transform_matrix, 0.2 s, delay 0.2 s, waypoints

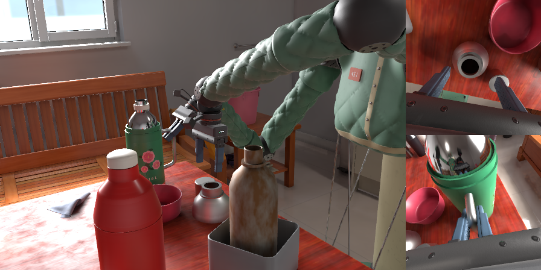R 734 -300 167, 78 8 -62, 10 -100 0, 13. L 696 -17 160, 7 1 -100, 22 -98 0, 84. Base. Camera 1089 975 573, -34 -89 -29, -93 37 -4
right matrix: 0.621 0.097 0.778 0.734 0.060 -0.995 0.076 -0.300 0.781 0.000 -0.624 0.167; gripper: 0.013
left matrix: 0.974 0.216 0.068 0.696 0.215 -0.976 0.010 -0.017 0.068 0.005 -0.998 0.160; gripper: 0.084
base: 0.000 0.000 0.000

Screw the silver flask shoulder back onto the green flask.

right matrix: 0.619 0.097 0.779 0.734 0.063 -0.995 0.074 -0.300 0.783 0.003 -0.622 0.167; gripper: 0.000
left matrix: 0.953 0.302 0.002 0.692 0.302 -0.953 -0.002 -0.010 0.001 0.002 -1.000 0.123
